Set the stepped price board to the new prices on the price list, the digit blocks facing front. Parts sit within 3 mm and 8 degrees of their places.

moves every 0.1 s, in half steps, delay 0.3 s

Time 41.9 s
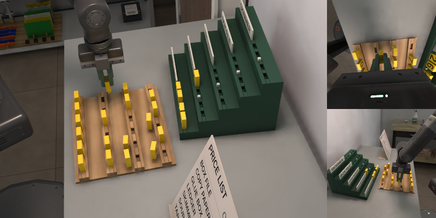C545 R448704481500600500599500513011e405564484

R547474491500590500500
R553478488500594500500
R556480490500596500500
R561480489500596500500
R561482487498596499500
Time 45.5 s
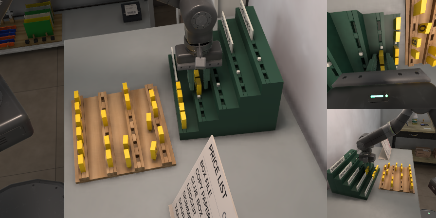C545 R509703471500600500400500492026e436587478

R497496501
R497484501
R496470501
R492464499
R482464496
R463472492500498500500
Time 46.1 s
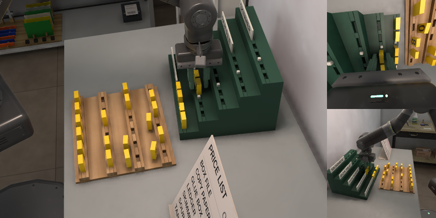C545 R509701471500600500400500492026e436587478

R443484487
R428500482500494500500
R419516479500492500500
R419528479500490500500
R426536481500490500500
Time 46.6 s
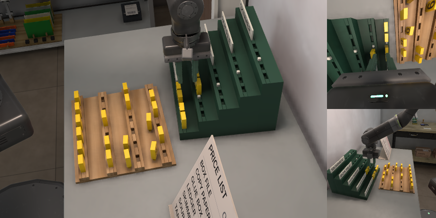C545 R500695469500600500400500491026e428579476

R441538486500494500500
R457536490500496500500
R477526494
R490516499
R496508501
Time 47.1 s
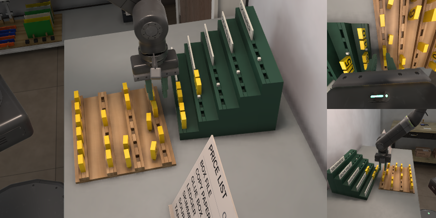C545 R481704464500600500401500483026e422574474

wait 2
R498498499
R498500499
R497508501
R497516501
R497522501
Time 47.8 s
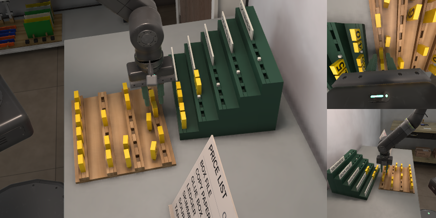C545 R479708463500600500402500483026e424575474

R498522499
R498518499
R497512501500500500474
R496506501
hold
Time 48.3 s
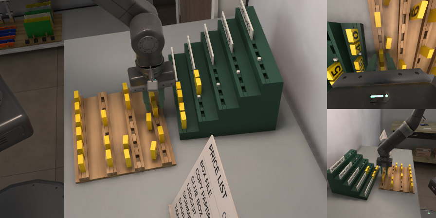C545 R479712463500600500402500483026e427578474

hold
R498496499
R497482501
R497470501
R498464499
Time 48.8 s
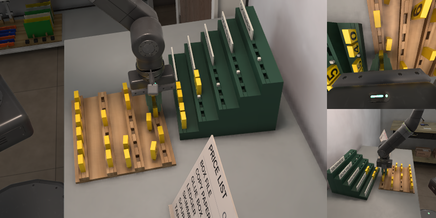C545 R479714463500600500402500483011e428579474

R502464501500498500500
R504466499500490500500
R509470499500476500500
R513470498500450500500
R518472498500426500500
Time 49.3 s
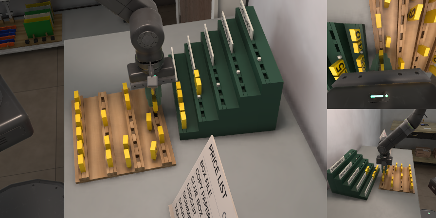C545 R479707463500600500402500482011e424575474

R522476497500412500500
R525478496500406500500
R527480496500404500500
R528480497501404498500
R531482496501404498500
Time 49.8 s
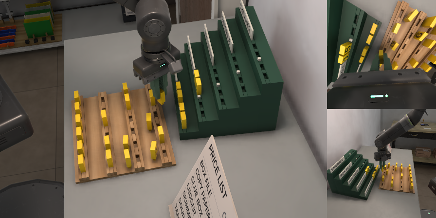C545 R484700462500600500425500434011e422574473

R531484496500404500500
R531486496498404499500
R531488496501406498500
R531490496501406498500
R531492496500404500500
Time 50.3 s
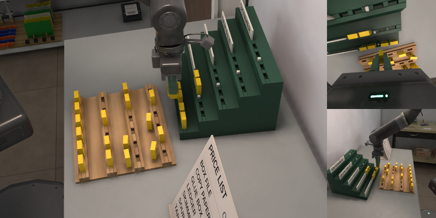C545 R493695461500600500507500400011e424575472

R529494495500404500500
R527496494500404500500
R522498497499408497500
R522502499501416498500
R520504498500440500500
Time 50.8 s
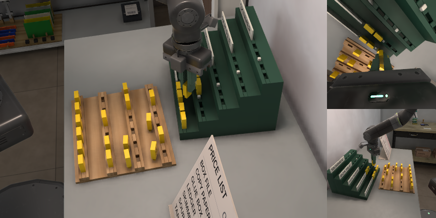C545 R502693460500600500583501444011e429579471

R516506497500466500500
R509510499
R504512499501496498500
R500516500
R497516501
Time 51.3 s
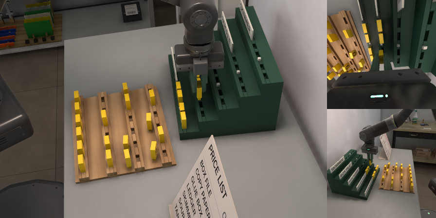C545 R509694459500600500600500506011e433583471

R497510501
hold
hold
hold
R497504501
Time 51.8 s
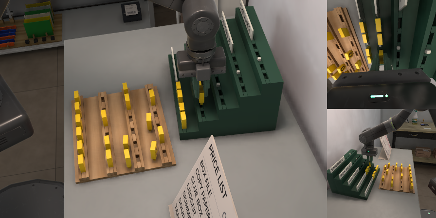C545 R510698459500600501600500508011e435585471

R497510501
R497516501
R496516499
R496516499
R497514501500500500515
hold
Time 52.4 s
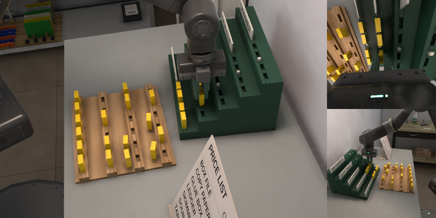C545 R510701459500600500600500508011e436587471

hold
hold
hold
hold
hold
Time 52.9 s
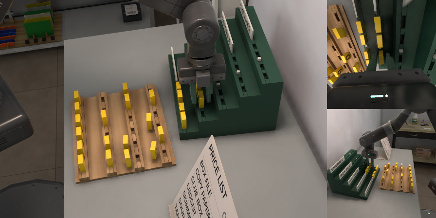C545 R510704459500600500600500508026e437588471

R498484499
R498470499
R492464499
R485466499
R470474496
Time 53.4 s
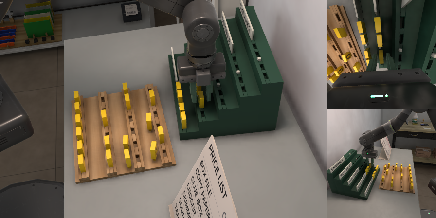C545 R510701459500600500600500508026e437587471

R452484492500502500500
R436492489500504500500
R426502487500504500500
R420514487500506500500
R420524487499506502500
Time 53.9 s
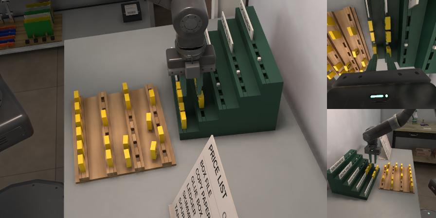C545 R502695457500600501600500507026e430581470

R426528487499506502500
R434530488500506500500
R448530493
R463528496
R482522498
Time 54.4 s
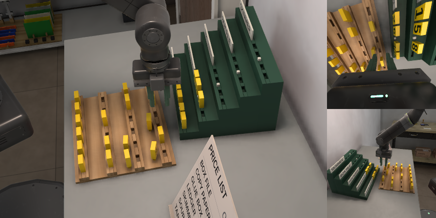C545 R482701454500600500600500501026e422573469

R494516500
R497508501
hold
hold
R496508499500498500500
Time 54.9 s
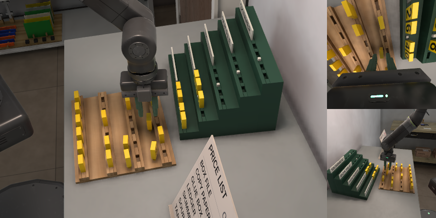C545 R475707453500600501600500500026e423574468

R496518499500496500500
R497522501
R497522501
R497520501
R498512499498500499474
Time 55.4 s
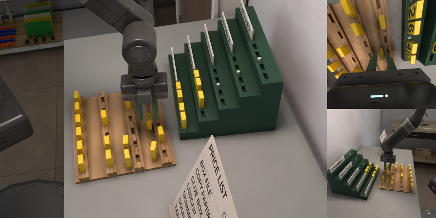C545 R475710453500600501600500502026e424575468

R498504499
R497500501
hold
hold
hold
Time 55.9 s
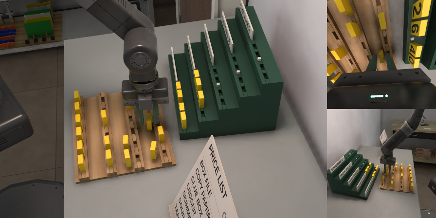C545 R475714452500600500600500502024e427578468

R497496501
R497484501
R497470501
R498464499
R500464500
R506466500500510500500
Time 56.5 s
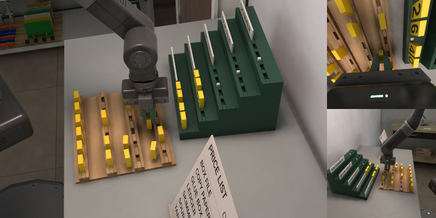C545 R475713453500600500600500502011e426577468

R511468499500526500500
R516470497500554500500
R522472497500578500500
R526474498500590500500
R528476499501594498500
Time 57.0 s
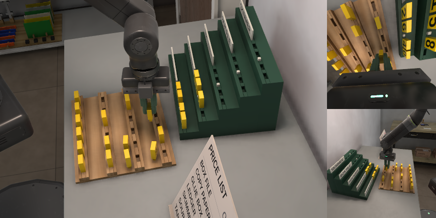C545 R477704452500600500600500493011e421573468

R530478498501596498500
R533480496500596500500
R535482495500596500500
R537484496500596500500
R537486498500596500500
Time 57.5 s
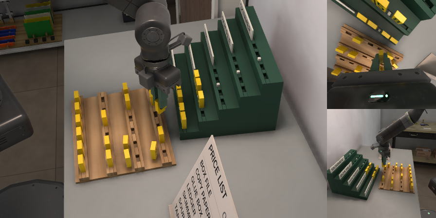C545 R485697452500600500561500421011e421573467

R537488498500594500500
R537490498500594500500
R534490499500596500500
R532494500498596499500
R530496500499596497500
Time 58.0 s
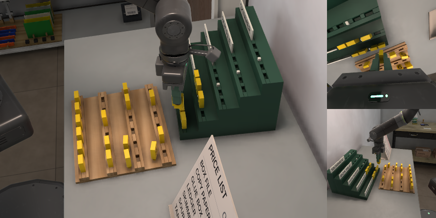C545 R496693451500600500475500403011e426576467

R528500499501594498500
R525502500500586500500
R521506501500562500500
R516508503501536498500
R510512501501516498500
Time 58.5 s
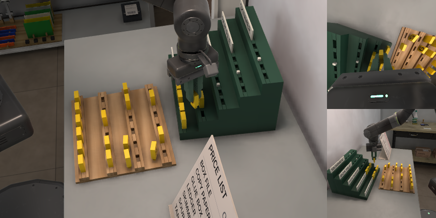C545 R505692450500600500408500460011e431581467

R506514502
R502518501
R499516502500500500500
R497508501
hold
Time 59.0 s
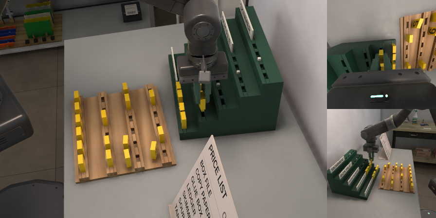C545 R510696450500600500400500492011e435585467

hold
hold
R498504499
R498510499
R498516499
R496518501
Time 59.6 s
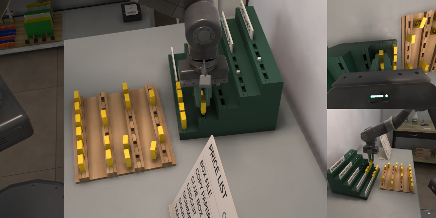C545 R510698450500600500400500492011e436586467

R496518501
R496522499499500502515
R498512499
hold
hold
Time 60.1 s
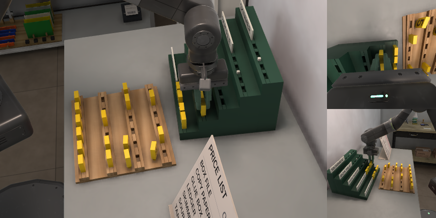C545 R510702451500600500400501492011e437588467

hold
hold
hold
hold
hold
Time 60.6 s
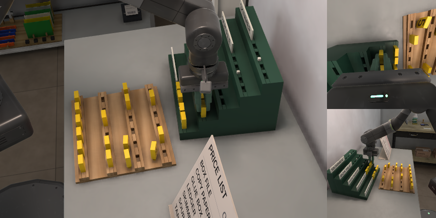C545 R510703451500600500400500492011e438588467

R496496501
hold
hold
R497482501
R497468501
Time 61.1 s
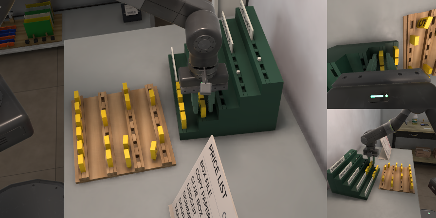C545 R510704450500600500400500492026e438589467

R494464500
R486470497
R471474492
R451480488
R432490483
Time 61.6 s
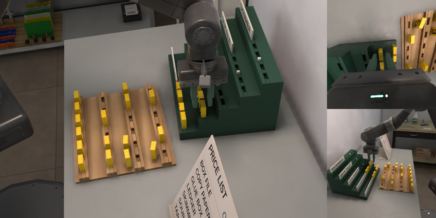C545 R509698450500600500400500492026e436586467

R418496480500498500500
R406502478500496500500
R396508475500494500500
R393514474500494500500
R393516474500494500500
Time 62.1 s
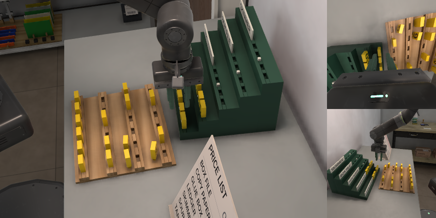C545 R493695446500600500400500491026e426577465

R396520475
R403522475499496502500
R414522479499494502500
R427522484
R447522488
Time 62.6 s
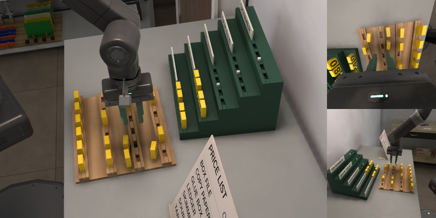C545 R465700439501600500401501486026e414568461

R465520492
R480518495
R492514499
R499508502
hold
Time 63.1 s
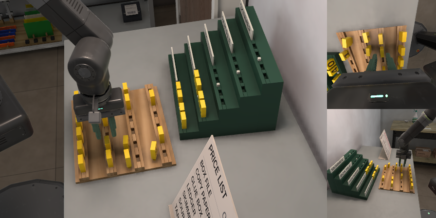C545 R450706435500600500401500484026e411566458

hold
hold
R497508501500498500500
R497518501
R498524499500498500500
R500524500
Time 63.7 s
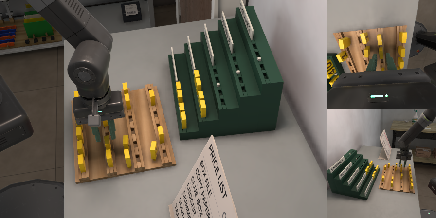C545 R449708435500600500401500484026e412567457

R497518501
R497512501498500499474
hold
hold
hold
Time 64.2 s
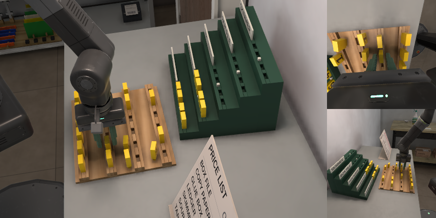C545 R449713434500600500402500482026e417571456

hold
hold
R499498502
R497484501
R499470502
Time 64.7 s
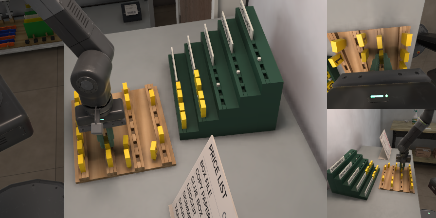C545 R449714434500600499402500482011e418571457

R501458504
R508452509
R523450518
R541450529
R560452542502502501500
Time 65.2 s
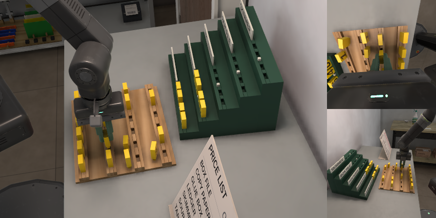C545 R450707435500600499402500482011e413568458

R574454550503504499500
R586460557501504498500
R594464564500506500500
R600470566500506500500
R604476567501506498500
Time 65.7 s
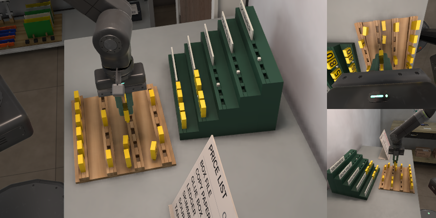C545 R465694445500600500401500484011e408565464

R604478567501506498500
R602482566500506500500
R598486565
R593490561501504498500
R579494552
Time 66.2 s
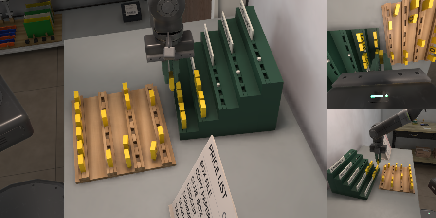C545 R494687464499600500401499490011e419572472

R566498542
R550504532
R533510522
R513514511
R501514504
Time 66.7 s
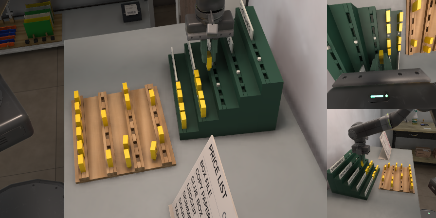C545 R517686478499600500400499492011e433585480

R497508501
hold
hold
hold
R496504499
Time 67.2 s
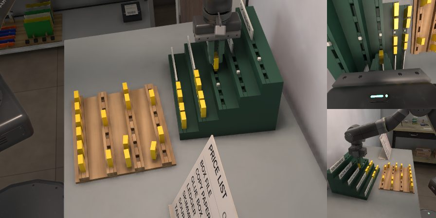C545 R521689480500600500400500492011e437589482

R496510499
R498516499
R497518501
R497516501
R497512501500500500515
R497508501
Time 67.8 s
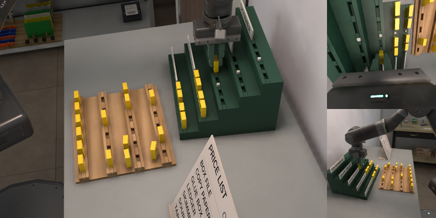C545 R521692480500600500400500492011e438590482

hold
hold
hold
hold
hold
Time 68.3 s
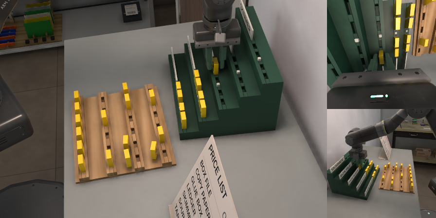C545 R520695480499600500400499492026e439591482

hold
hold
R498482499
R496468499
R492464499
R485468499
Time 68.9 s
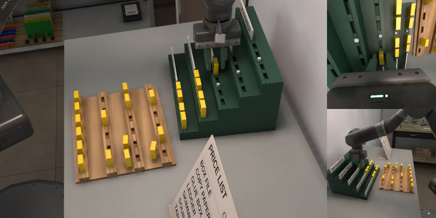C545 R521695480500600500400500492026e439591482

R469474498
R453482497
R435496493500498500500
R425508491500496500500
R417520491500494500500
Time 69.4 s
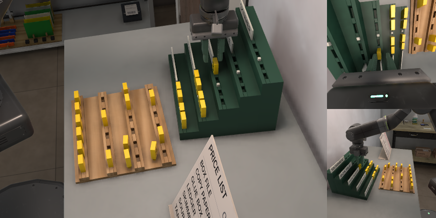C545 R517687479500600500400500492026e434586481

R412530491500494500500
R413538489500494500500
R418544491500494500500
R427546492500494500500
R437546491
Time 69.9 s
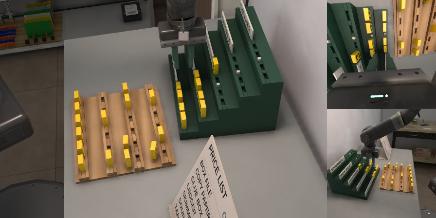C545 R497691477500600500401500488026e423575480

R452542492500498500500
R466536495
R482526498
R494516500
R497506501
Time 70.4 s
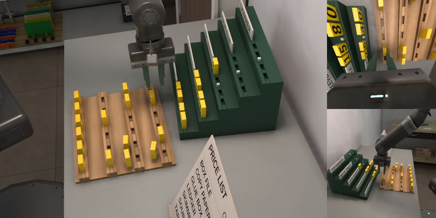C545 R479703475500600500401500484026e420573480

hold
hold
R498508499
R498518499
R498524499
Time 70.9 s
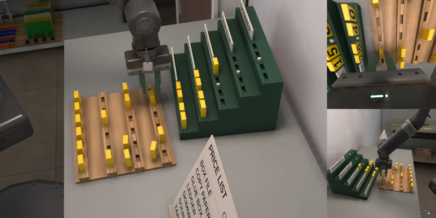C545 R477708475500600500401500484026e422574480

R498524499
R497518501
R497512501
hold
hold
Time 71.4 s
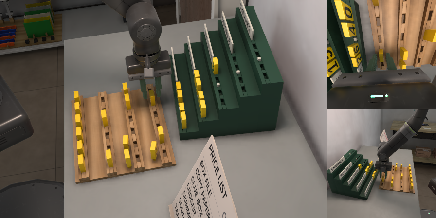C545 R477713474500600500401500484026e425577481

R498498499500500500474
hold
hold
hold
hold
hold
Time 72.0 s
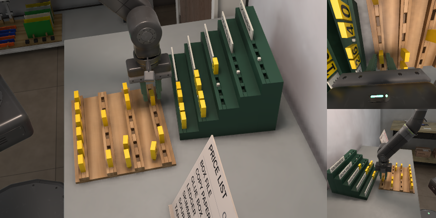C545 R477714474500600500401500484026e426578481

R497496501
R497484501
R498470499
R503454499
R511444498
